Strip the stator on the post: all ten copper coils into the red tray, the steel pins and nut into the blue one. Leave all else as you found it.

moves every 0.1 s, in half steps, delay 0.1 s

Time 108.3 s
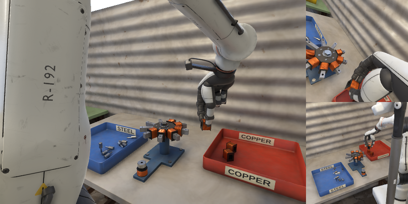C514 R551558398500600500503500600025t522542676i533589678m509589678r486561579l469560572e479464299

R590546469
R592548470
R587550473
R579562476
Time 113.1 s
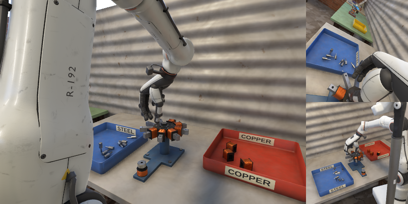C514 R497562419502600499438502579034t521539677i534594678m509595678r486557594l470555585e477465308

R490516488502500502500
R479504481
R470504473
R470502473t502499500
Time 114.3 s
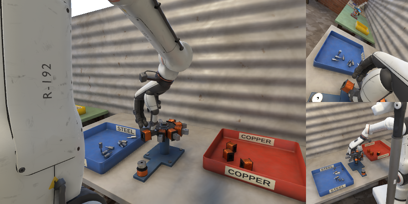C514 R492565405500600500438500579035t522538676i534594678m509595678r486557594l470555585e471463296

R498518498
R500514498
hold
hold
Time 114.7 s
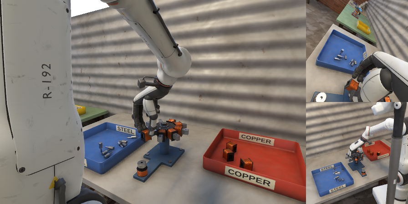C514 R491569405500600500438500579035t522538676i534594678m509595678r486557594l470555585e472463298

hold
R498498498t500505500i500495500m500495500
R497498495
Ri500495500m500494500
Rt500499500i500499500m500498500
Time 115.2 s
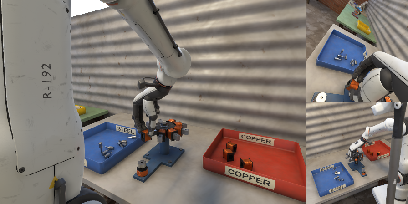C514 R491569404500600500438500579028t522541677i534591678m509591678r486557594l470555585e472463297

Rt500504499i499498499m499498499r500500499l500500499
Rt500509498i499496499m499496498r500500496l500501497
Rt501513497i499494498m499494497l501500496
R499498496r500500496l501501496
R488498488i499494498m500494498r500500496l501501496
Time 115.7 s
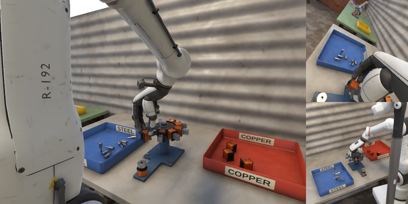C514 R491569404500600500438500579025t521543676i533590678m509589678r486557591l470556582e472463297

R479498481r499500496l501501496
R471498475t501512497r499501496l500501497
R471492475r500501496l500501497
R479468481
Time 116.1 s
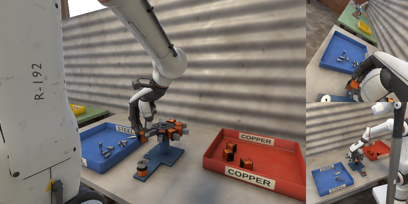C514 R487569401500600500438500579025t522543676i533589678m509589678r486557585l470557577e470463293

R490444488r500501496l500501497
R503436494
R516444498
R550458502r499502499l500501499
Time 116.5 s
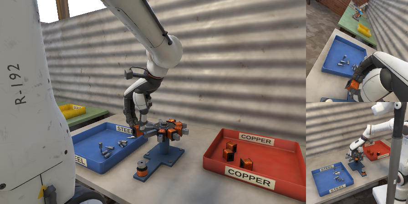C514 R485558398501600501438500579025t522543676i533589678m509589678r486558581l469559573e466463286

R581476500
R601490501
R607498502r500502499
R607500502
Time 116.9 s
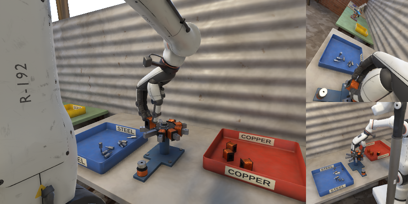C514 R502553399500600501438499579025t522543676i533589678m509589678r486560580l469560572e472463294

R609500501
R609500503
R607500502
R605504502
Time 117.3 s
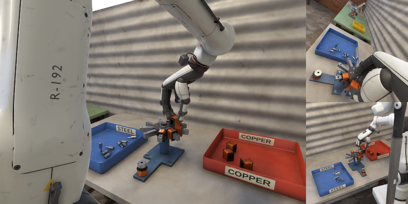C514 R525553400499600500438499579025t522543676i533589678m509589678r486561579l469560572e483466305

R603508500
R603518500
R601526501
R599534501
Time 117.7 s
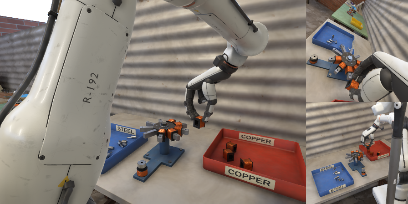C514 R548556401499600500438500579025t522543676i533589678m509589678r486561579l469560572e498472313

R597536501
R597538501
R595538502
R595542502
